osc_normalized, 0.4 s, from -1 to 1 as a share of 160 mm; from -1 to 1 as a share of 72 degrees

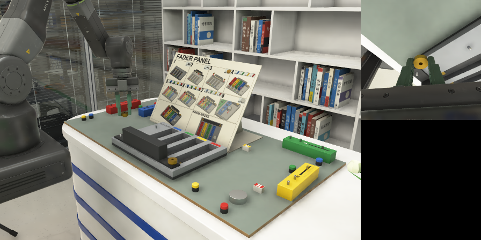R 450 60 104, -11 -17 -98, 84 -54 0, 24. Base. Camera -119 -880 465, 62 70 -34, 75 -67 -1

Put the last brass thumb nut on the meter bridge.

[-0.314, -0.331, -0.094, 0.001, 0.005, 0.396, 1.00, 0.000, 0.000, 0.000]
